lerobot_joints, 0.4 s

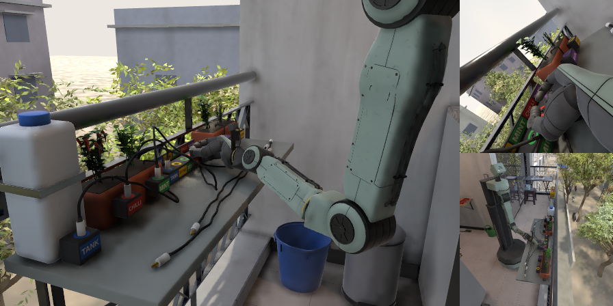R joints 14 1 100 27 -21 57, 710 -77 58, 83 53 -16, 53 -84 1, 2, tips 22 40 129, 24 73 131, 8 49 88, -13 49 83. Torso joints 536. Base. Camera -154 613 371, 68 -68 -28, -70 -71 0
{"j1.pos": 14.4, "j2.pos": 0.8, "j3.pos": 100.4, "j4.pos": 27.1, "j5.pos": -20.7, "j6.pos": 56.9, "grip.pos": 2, "thumb_x.pos": 22.2, "thumb_y.pos": 39.6, "thumb_z.pos": 128.6, "index_x.pos": 24.1, "index_y.pos": 72.9, "index_z.pos": 130.8, "middle_x.pos": 8.1, "middle_y.pos": 48.8, "middle_z.pos": 88.3, "ring_x.pos": -13.4, "ring_y.pos": 48.5, "ring_z.pos": 82.6, "t1.pos": 536.3, "forward.pos": 0.0, "left.pos": 0.0, "turn_left.pos": 0.0}

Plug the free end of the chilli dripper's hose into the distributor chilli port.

{"j1.pos": 14.3, "j2.pos": 2.1, "j3.pos": 102.5, "j4.pos": 27.2, "j5.pos": -24.0, "j6.pos": 58.1, "grip.pos": 0, "thumb_x.pos": 22.2, "thumb_y.pos": 44.0, "thumb_z.pos": 128.6, "index_x.pos": 24.1, "index_y.pos": 68.3, "index_z.pos": 130.8, "middle_x.pos": 8.1, "middle_y.pos": 53.2, "middle_z.pos": 90.6, "ring_x.pos": -13.5, "ring_y.pos": 48.0, "ring_z.pos": 80.3, "t1.pos": 536.2, "forward.pos": 0.0, "left.pos": 0.0, "turn_left.pos": 0.0}
